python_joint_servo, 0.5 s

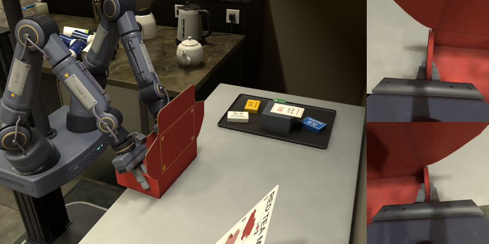R joints -52 40 -45 117 -13 9 31, 497 -125 44, 50 -3 -87, -7 -100 0, 9. L joints -26 35 -14 117 -73 16 76, 497 116 22, 48 -4 -88, -7 -100 0, 9. Torso joints 448. Base. Camera 999 -882 796, -38 77 -51, 91 42 -3
right.servo_j([-0.908, 0.695, -0.782, 2.041, -0.218, 0.158, 0.540])
right.gripper.move(0.009)
left.servo_j([-0.453, 0.605, -0.245, 2.044, -1.279, 0.273, 1.329])
left.gripper.move(0.009)
torso.move(0.448)
base.move(0.000, 0.000, 0.000)

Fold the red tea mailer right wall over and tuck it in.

right.servo_j([-0.853, 0.760, -0.746, 2.052, -0.208, 0.073, 0.537])
right.gripper.move(0.006)
left.servo_j([-0.483, 0.613, -0.286, 2.045, -1.334, 0.246, 1.385])
left.gripper.move(0.006)
torso.move(0.447)
